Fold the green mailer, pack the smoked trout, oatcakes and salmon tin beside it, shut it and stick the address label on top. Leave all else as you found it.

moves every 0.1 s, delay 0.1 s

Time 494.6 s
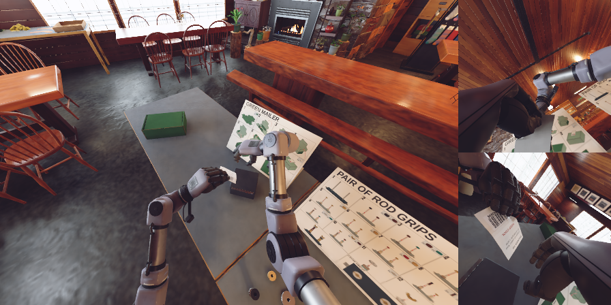C550 R519637352483598512410479538031t515524624i523570625m505570625r487571622l467571609e544625266 L500627325585530543475595483000t516456623i521447625m505449625r489455620l472452609e448655225 E501550

R500499500500500501500 L485500528490489490500
L484499531490489490500
L484498532491489490500
R500501500 L483497532491490490500
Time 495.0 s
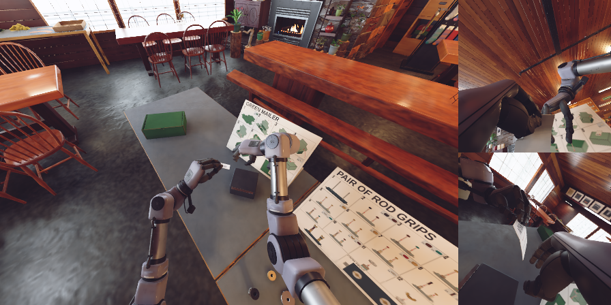C550 R518637352480597512411476538031t515524624i523570625m505570625r487571622l467571609e545626265 L493627338582524552493594466000t516456623i521447625m505449625r489455620l472452609e447654228 E501550

L489497521494493494500
L496499508
hold
hold
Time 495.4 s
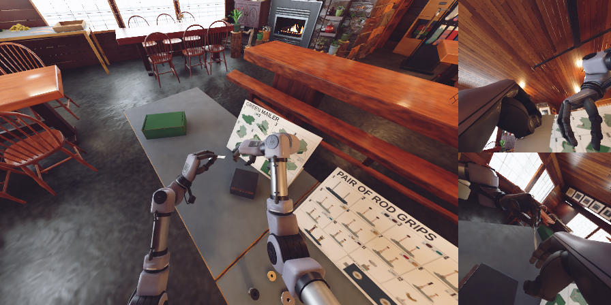C550 R518637352480597512411476538031t515524624i523570625m505570625r487571622l467571609e545626265 L488626348579522557506591458000t516456623i521447625m505449625r489455620l472452609e447652232 E501550

Lt506469482i498524487r500502499
hold
R500500501
R499500501
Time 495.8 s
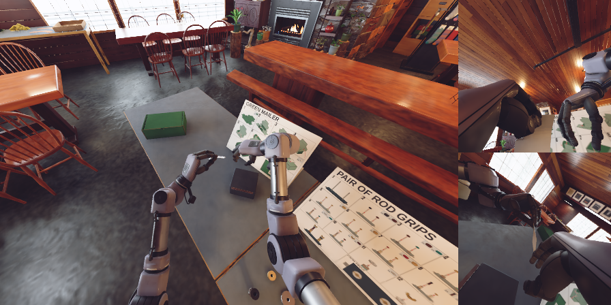C550 R518637352480597512411476538031t515524624i523570625m505570625r487571622l467571609e545626265 L488626348579522558506591458000t516456623i521447625m505449625r489455620l472452609e447652232 E501550

hold
hold
hold
B502501501
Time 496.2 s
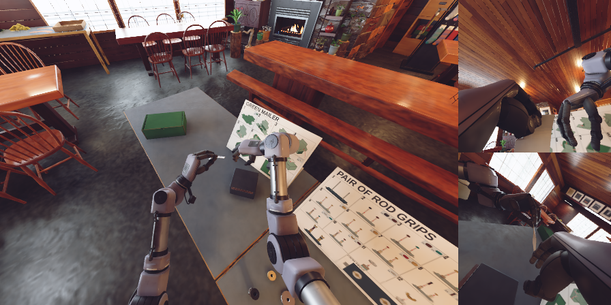C550 R518637352480597512411477538031t515524624i523570625m505570625r487571622l467571609e544625265 L488626348579522558506591458000t516456623i521447625m505449625r489455620l472452609e448652232 E501550

B508502502
B516505505
B524508508
B532510510
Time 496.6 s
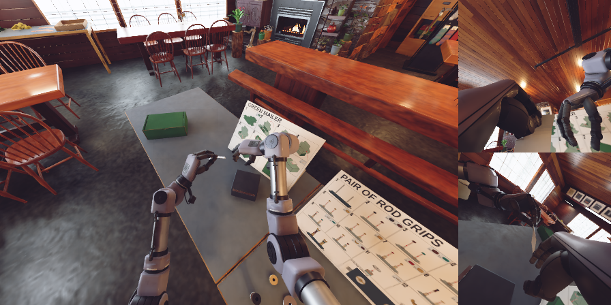C550 R518637352480597512411477538031t515524624i523570625m505570625r487571622l467571609e545625264 L488626347579522558506591458000t516456623i521447625m505449625r489455620l472452609e448652231 E501550

B539512512
B546515514
Lt505470483m500514491 B551517516
B555518518
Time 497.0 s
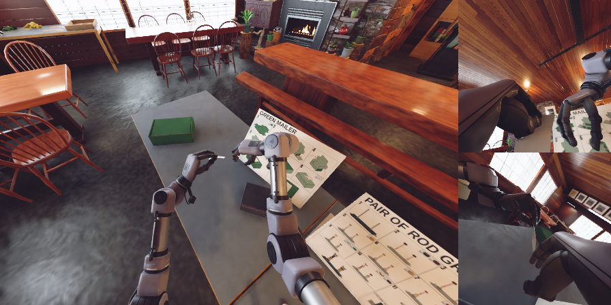C550 R518637352480597512411477538031t515524624i523570625m505570625r487571622l467571609e546626262 L488626348579522558506591458000t516456623i521447625m505449625r489455620l472452609e448652229 E501550

B560519520
B564521521
B564521520
B565521520
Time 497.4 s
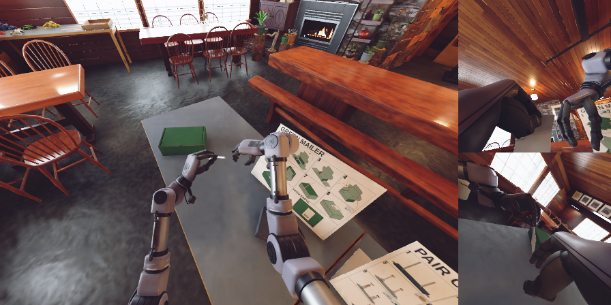C550 R518637352480597512411477538031t515524624i523570625m505570625r487571622l467571609e544626265 L488626348579522558506591458000t516456623i521447625m505449625r489455620l472452609e447652232 E501550

B567522521
B564521521
B563521521
B560520519
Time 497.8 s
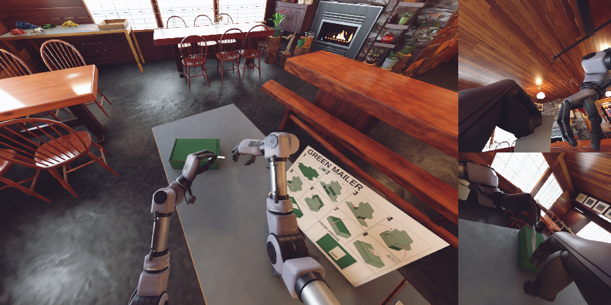C550 R518637352480597512411477538031t515524624i523570625m505570625r487571622l467571609e546626261 L488626348579522558506591458000t516456623i521447625m505449625r489455620l472452609e449652228 E501550

B556518518
B551516516
B545515514
B539513512
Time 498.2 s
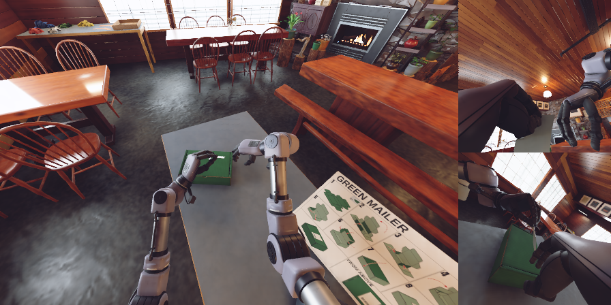C550 R518637352480597512411477538031t515524624i523570625m505570625r487571622l467571609e545626263 L488626348579522558506591458000t516456623i521447625m505449625r489455620l472452609e448652229 E501550

B531510511
B524507508
B516505505
B508502502
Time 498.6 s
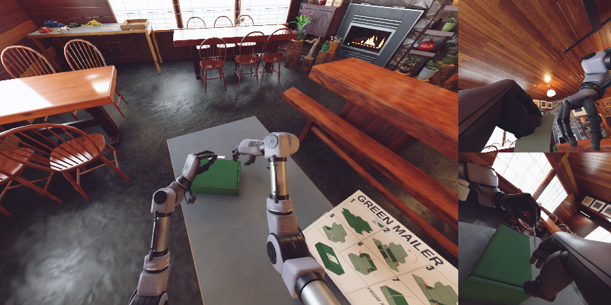C550 R518637352480597512411477538031t515524624i523570625m505570625r487571622l467571609e545625264 L488626348579522558506591458000t516456623i521447625m505449625r489455620l472452609e448652231 E501550

hold
hold
hold
Lt505470484i498525486
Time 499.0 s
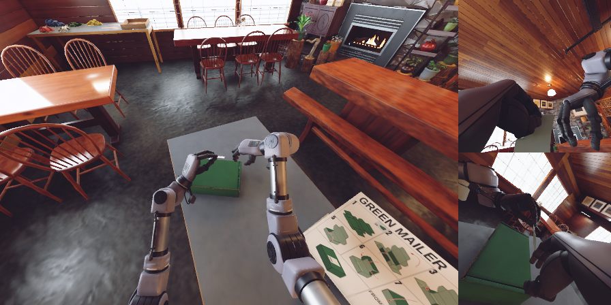C550 R518637352480597512411477538031t515524624i523570625m505570625r487571622l467571609e544625266 L488626348579522558506591458000t516456623i521447625m505449625r489455620l472452609e447652232 E501550

hold
hold
hold
L499510499501501500500
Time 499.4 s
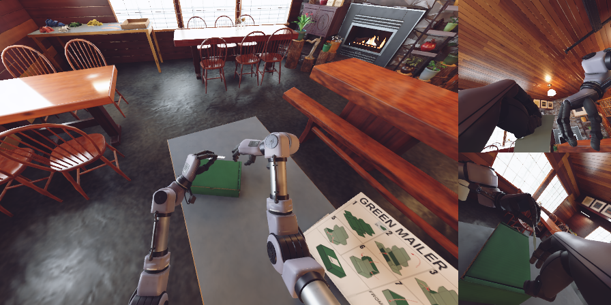C550 R518637352480597512411477538031t515524624i523570625m505570625r487571622l467571609e544626265 L488626348579522558506591458000t515457623i521447625m505449625r489455620l472452609e447652232 E501550

L498518499503501499500
L497520499
R498501500 L498517499
R489503504501500502500 L500516500
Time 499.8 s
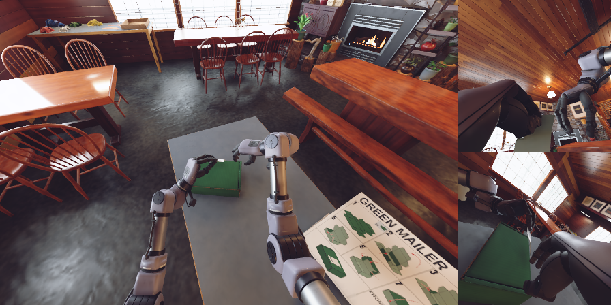C550 R517637352480597512411477538031t515524624i523570625m505570625r487571622l467571609e544626265 L487633347579519558506592461000t515457623i521447625m505449625r489455620l472452609e444652231 E501550

R478506507501500505500 L500515500
R472506510502499507500 L499514497
R472505511503498509500 L499514494
R473505509503498510500 L500513492
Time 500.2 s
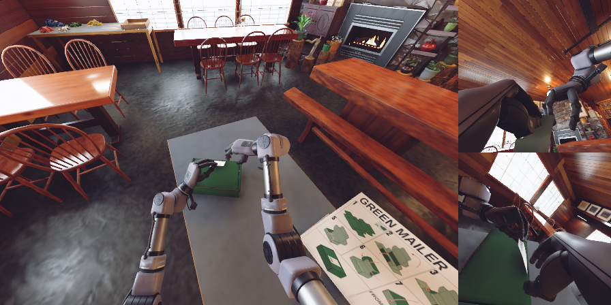C550 R508639355472595514412469537031t515524624i523570625m505570625r487571622l467571609e541624266 L487639346579519558506592461000t515457623i521447625m505449625r489455620l472452609e443653231 E501550

R473507507503498510500 L500512490
R472508505504498510500 L499512490
R472508504504497510500 L498512491
R472509502503497509500 L499513492
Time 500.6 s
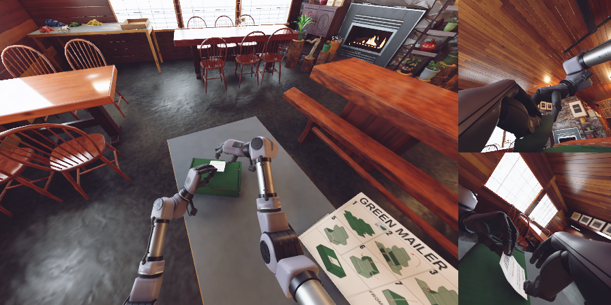C550 R495642358458589517417454532031t515524624i523570625m505570625r487571622l467571609e539623266 L487644342579520558506592461000t515457623i521447625m505449625r489455620l472452609e442654227 E501550

R474510501503498508500 L500512493
R483513496502498505500 L500508496
R494515493501497502500
R500513493
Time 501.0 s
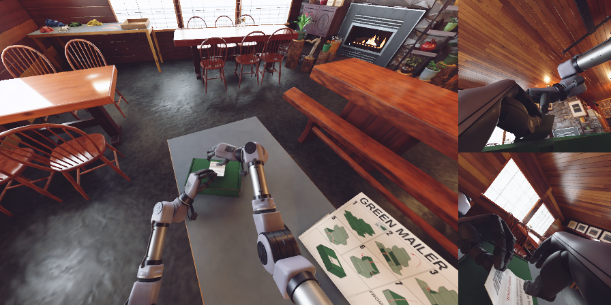C550 R486647358449584518420446527031t515524624i523570625m505570625r487571622l467571609e537623266 L487649340579520558506592461000t515457623i521447625m505449625r489455620l472452609e441654225 E501550

R501510496500499500500
R500508498 L500499503
R500507499 L500499505
Rt501497500 L500500505
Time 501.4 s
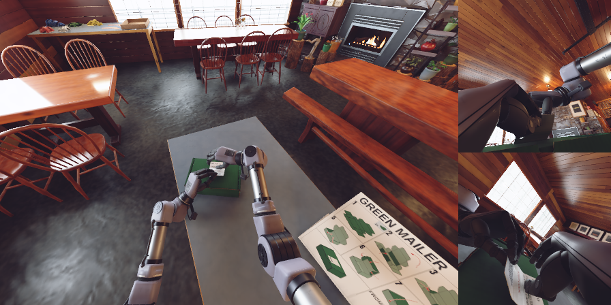C550 R486650356448584517420445525029t514526624i523570625m505570625r487571622l467571609e537624264 L487648341579519558506592461000t516457623i521447625m505449625r489456620l472452609e441654225 E501550

Lt505471484i498526486r500500501
Rt502494501 L500500502m500513492r500501499
Rt502493502
Rt502492502
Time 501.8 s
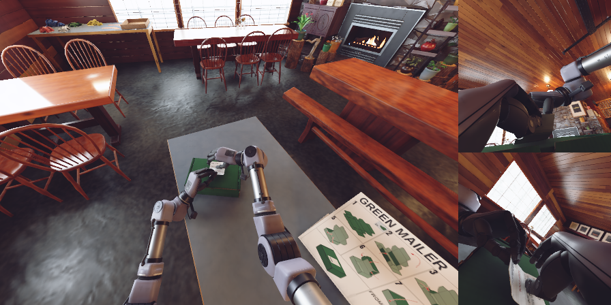C550 R486651356448584517420446525028t514527623i523570625m505570625r487571622l467571609e537624264 L487648341579519557506592460000t516457623i521446625m505450625r490457620l472452609e441654226 E501550

R499504499t503491502
R499506499
Rt503490502
hold
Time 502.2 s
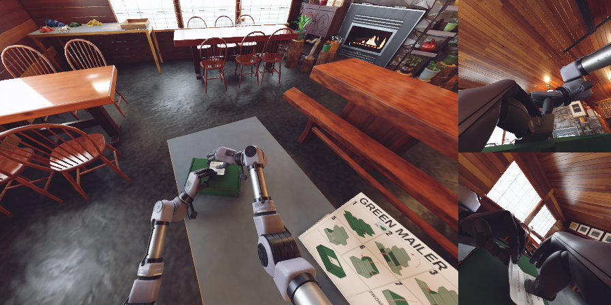C550 R486651356448584518420446525028t515527624i523570625m505570625r487571622l467571609e537624264 L487648341579520558506592460000t516456623i521446625m505450625r490457619l472452609e441654226 E501550

Rt502489502
Rt502488502 Lt503472485i498527485m500512493
Lt502478490i498521490m500509495
Rt502487501 Lt501492497i499507497m500503498
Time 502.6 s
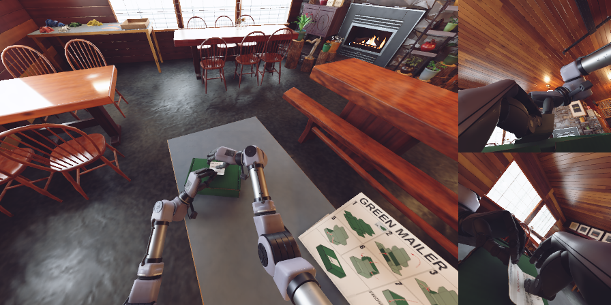C550 R486650357449584518420446525029t515527624i523570625m505570625r487571622l467571609e538624265 L487648341579520558506592460000t517457623i521446625m505450625r490457619l472452609e441654226 E501550

Rt502486501 Lt500501500i500499500m500499500
Lr500499500l500499500
Rt501486502 Lt500501500m500499500r500498500l500498500
Rt501486502 Lt500501500i500500499m500499500
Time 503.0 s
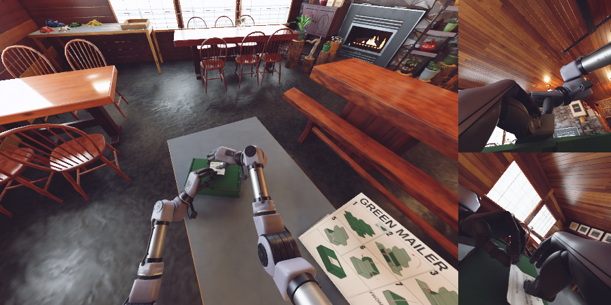C550 R486650357448584518420446525030t516525624i523570625m505570625r487571622l467571609e537624264 L487648342579520558506592461000t517458623i521443626m505449625r490457619l472452609e441654226 E501550

Rt501486502 Lt500503500i500498499m500497500r500496500l499496500
Rt501485501 Lt499508500i501494499m500491500r499491501l498492500
Lt499513500i501490499m500488500r498482502l498488500
Rt500485501 Lt499517500i501491500m500487500r499485502l497487500
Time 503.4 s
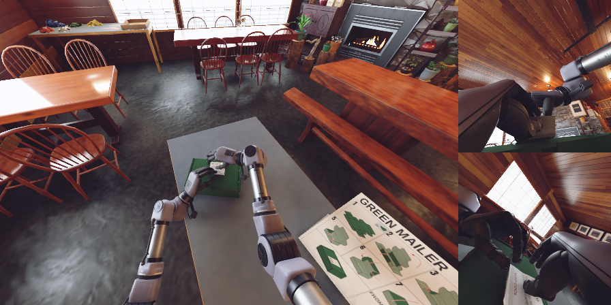C550 R485650357448584518420445525031t516524624i523570625m505570625r487571622l467571609e537624264 L487648342579520558506592461008t516464623i522440625m505444625r489451619l470446609e441654226 E501550

R501507497 Lt499515500r499490501
Lt499514501r499492501l498492500
Rt500485502 Lt498511501
L501502497t498510502
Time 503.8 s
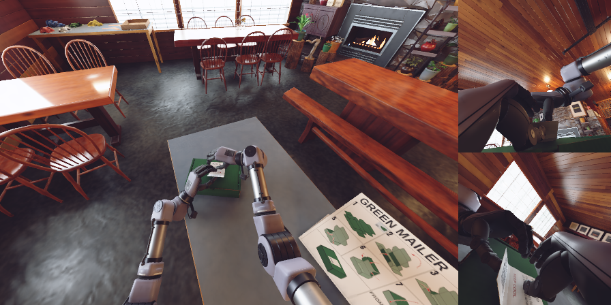C550 R485650357448584518420445525031t516524624i523570625m505570625r487571622l467571609e538624264 L487648342579519558506592461027t516475623i522433625m505433625r488435621l468434609e441654226 E501550

L501501496
L501500495t498507502
Rt499484501 L501500495t498503501
L501500495t499500501
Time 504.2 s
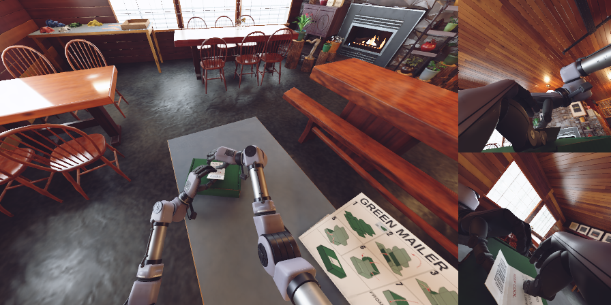C550 R485650357448584518420445525031t516524625i523570625m505570625r487571622l467571609e538624264 L487647340579520558506592461035t514483625i522433625m505433625r487433621l467432609e441654225 E501550

L501499495t500497500
L501499494t501495500
L500499493t503494500
Rt498484500 L500499493t504492500
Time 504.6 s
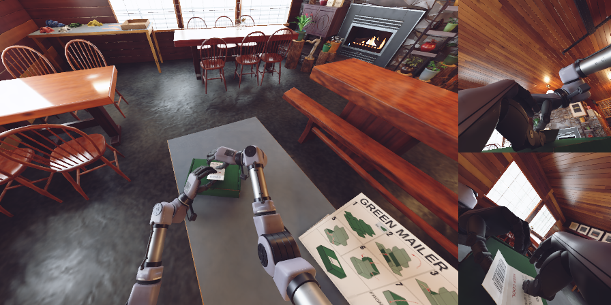C550 R485650356448584517420445525031t516524625i523570625m505570625r487571622l467571609e537624264 L487647339579520558506592461035t511482625i522433625m505433625r487433621l467432609e441655223 E501550

Rt497484500 L499500493t506492499
L499500493t506492499
Rt496485500 L499499491t507492498
L499499488t507492498
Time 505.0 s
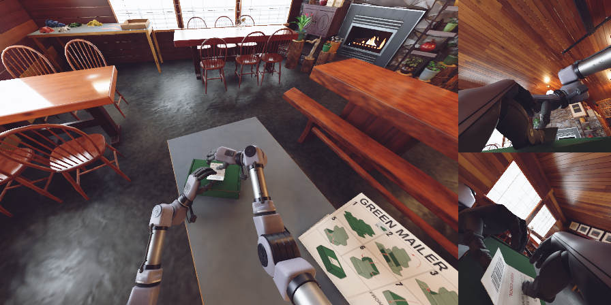C550 R485650356448584517420446526033t517522624i523570625m505570625r487571622l467571609e537624264 L487647337579519558506592461031t512479625i522433625m505433625r487433621l467432609e441655222 E501550

Rt494486501 L499499487t507491498
L499499491t507492499
Rt493487501
Rt493487501 Lt499500500
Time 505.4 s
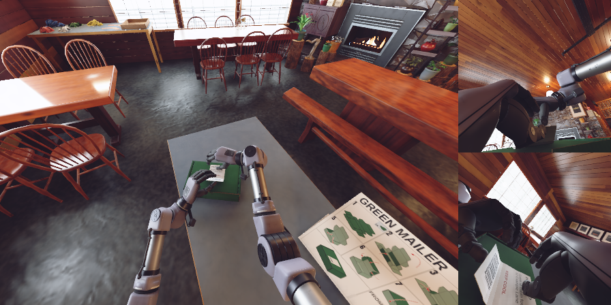C550 R485650356448584517420446526033t517523624i523570625m505570625r487571622l467571609e537624264 L486647334579519558506592461024t518471624i522433625m505433625r487433621l467432609e440656218 E501550

Lt497502501
Lt496503501
Rt493487501 L500500499
Rt493487501 Lt499501500
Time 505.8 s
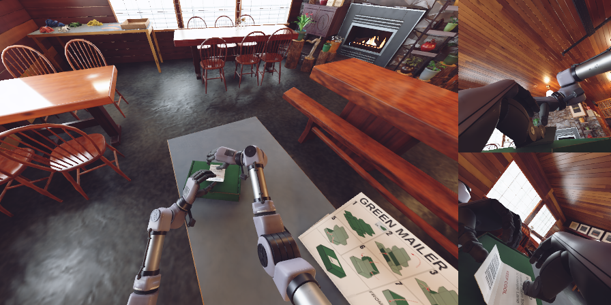C550 R485650356448584517420446526032t516523624i523570625m505570625r487571622l467571609e537624264 L486647334579519558506592461025t515473624i522433625m505433625r487433621l467432609e440656218 E501550

Rt493488501 L500501497
L499501496
L499501496
L499500496
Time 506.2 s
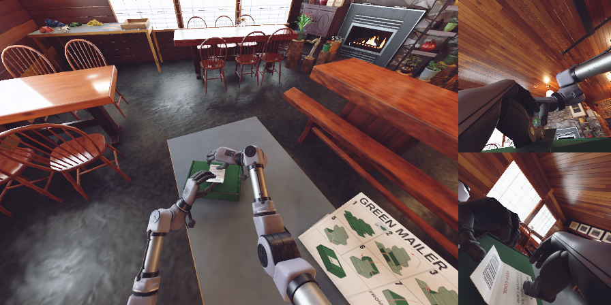C550 R486650356448584517420446526032t515524624i523570625m505570625r487571622l467571609e537624264 L486647333579520558506592461026t515474624i522433625m505433625r487433621l467432609e440656217 E501550

L500500496
Rt493488501 L500501495
L500500495
L499500496
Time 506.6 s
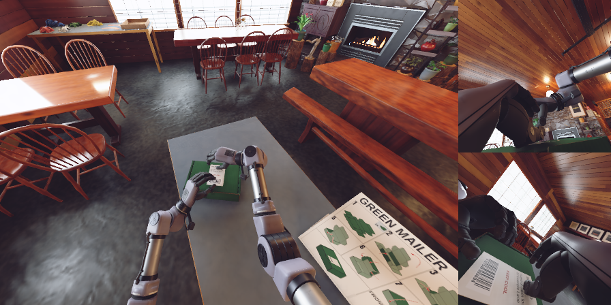C550 R486650356448584517420446526031t515524624i523570625m505570625r487571622l467571609e537624264 L486647331579520558506592461026t515474624i522433625m505433625r487433621l467432609e440657215 E501550

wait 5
Rt495487502 L500500499
hold
L500500499
Rt495487501
